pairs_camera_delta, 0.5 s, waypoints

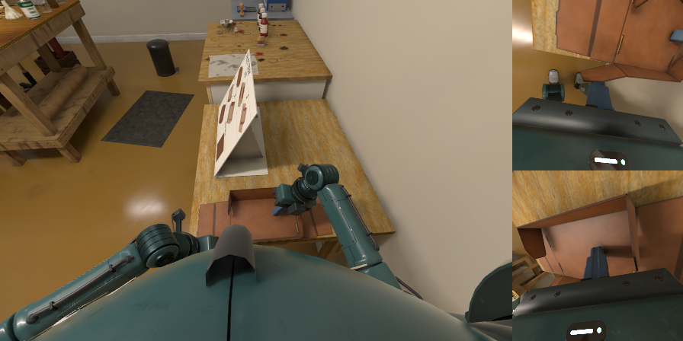R 64 126 663, -44 53 72, 90 21 39, 0. L -103 225 571, 37 42 83, 92 -31 -26, 0. Base. Head -5 50. Camera 606, 0 -64 -77

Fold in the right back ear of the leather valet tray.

R: position x=+0 y=+8 z=+9 rotation rx=+0.1 ry=+0.5 rz=-0.1 grip=+1 | L: position x=+30 y=-63 z=+54 rotation rx=-0.2 ry=+0.0 rz=-0.6 | base forward=+0 left=+0 turn_left=+0.0
